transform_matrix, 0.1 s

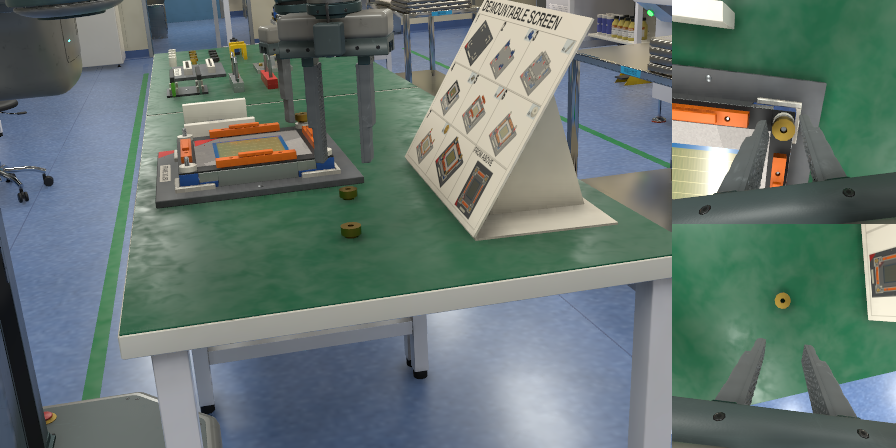R 477 -445 130, 0 0 -100, 91 -41 0, 46. L 504 112 66, 0 0 -100, 96 26 0, 39. Base. Camera 299 -1424 385, 15 93 -33, 98 -19 -7
right matrix: 0.405 0.914 -0.003 0.477 0.914 -0.405 0.000 -0.445 -0.001 -0.003 -1.000 0.130; gripper: 0.046
left matrix: -0.263 0.965 -0.004 0.504 0.965 0.263 0.002 0.112 0.003 -0.004 -1.000 0.066; gripper: 0.039
base: 0.000 0.000 0.000

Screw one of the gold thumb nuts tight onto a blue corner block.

right matrix: 0.405 0.914 -0.002 0.477 0.914 -0.405 0.001 -0.445 0.000 -0.002 -1.000 0.130
left matrix: -0.801 0.598 0.003 0.504 0.598 0.801 -0.002 0.112 -0.004 0.000 -1.000 0.067
